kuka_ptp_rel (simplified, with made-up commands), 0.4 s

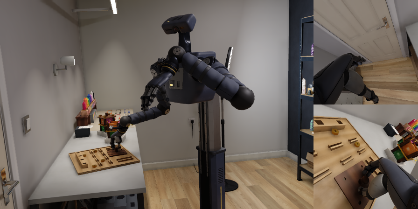R joints -24 27 5 110 -10 -84 88, 310 -456 40, 0 0 -100, 18 -98 0, 38, tips 15 20 125, 23 73 125, 6 73 125, -10 40 66, -22 39 60. L joints 40 63 -13 129 64 -100 40, 457 320 436, 0 0 -100, -100 0 0, 96, tips 15 12 123, 21 -106 124, 4 -106 125, -13 -107 122, -28 -104 102. Torso joints 910. Base. Camera 1071 1307 625, -52 -84 -16, -84 54 -6

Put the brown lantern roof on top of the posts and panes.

R: PTP_REL {A1 0.07, A2 -0.12, A3 -0.12, A4 -0.48, A5 -0.16, A6 0.41, A7 0.11}
R: GRIP(31.1)
R: SET_thumb({thumb_x -0.2, thumb_y 5.6, thumb_z -0.4})
R: SET_index({index_x 0.0, index_y -4.2, index_z 0.0})
R: SET_middle({middle_x 0.0, middle_y -4.2, middle_z -0.1})
